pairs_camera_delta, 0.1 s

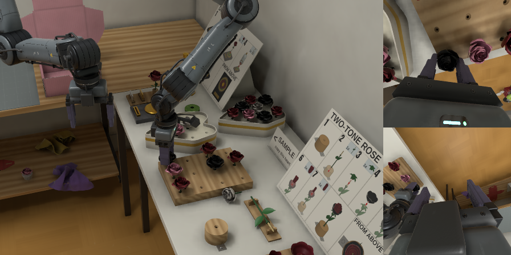R -277 -17 1404, -1 82 57, -100 3 -6, 94. L -77 90 1594, -1 82 57, -19 56 -81, 47. Base. Camera 1048, 1 -82 -57

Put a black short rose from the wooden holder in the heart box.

R: position x=+0 y=+0 z=+0 | L: position x=+0 y=-5 z=-3 rotation rx=-0.1 ry=-0.1 rz=-0.1 grip=-10 | base forward=+0 left=+0 turn_left=+0.0
